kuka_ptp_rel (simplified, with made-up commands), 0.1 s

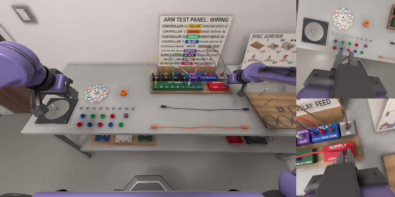R joints 128 40 7 74 -21 -25 -7, 664 -482 73, 56 -1 -83, -1 -100 0, 11. L joints 169 76 35 132 -50 -100 80, 422 290 244, 37 0 -93, 0 -100 0, 21. Torso joints 686. Head 0 52. Camera 126 0 596, 62 0 -78, 0 -100 0

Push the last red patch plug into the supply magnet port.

R: PTP_REL {A1 -0.50, A2 0.03, A3 0.24, A4 -0.27, A5 0.02, A6 0.14, A7 -0.15}
R: GRIP(0.0)
L: PTP_REL {A1 -0.10, A2 -0.13, A3 0.02, A4 -0.07, A5 -0.02, A6 0.13, A7 -0.06}
